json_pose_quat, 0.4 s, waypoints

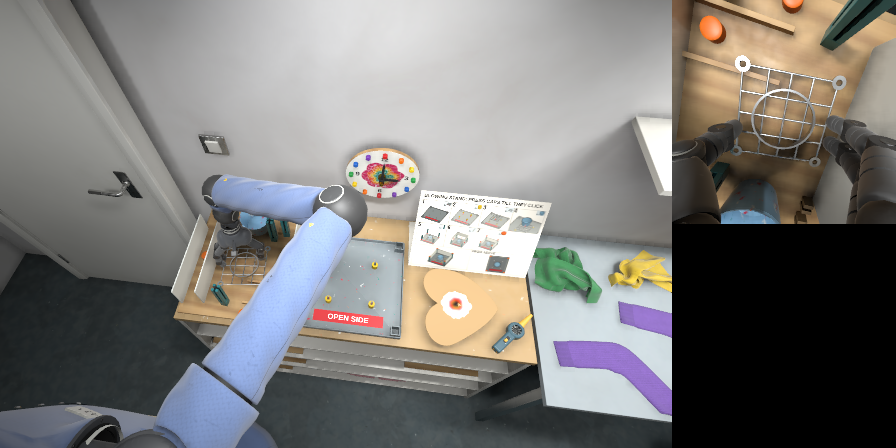R 715 -92 73, -9 0 -100, -22 98 2, 110, tips 0 -67 177, 15 65 178, -15 65 178. Base. Camera 131 -499 1312, 52 6 -85, 11 -99 0
{"arm": {"position": [0.715, -0.092, 0.073], "rotation": [0.044, 0.109, -0.993, -0.007], "gripper": 0.110, "thumb": [0.000, -0.067, 0.177], "index": [0.015, 0.065, 0.178], "middle": [-0.015, 0.065, 0.178]}, "base": [0.000, 0.000, 0.000]}

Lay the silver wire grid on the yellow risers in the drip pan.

{"arm": {"position": [0.715, -0.093, 0.040], "rotation": [0.043, 0.109, -0.993, -0.008], "index": [0.015, 0.066, 0.178], "middle": [-0.015, 0.066, 0.178]}}
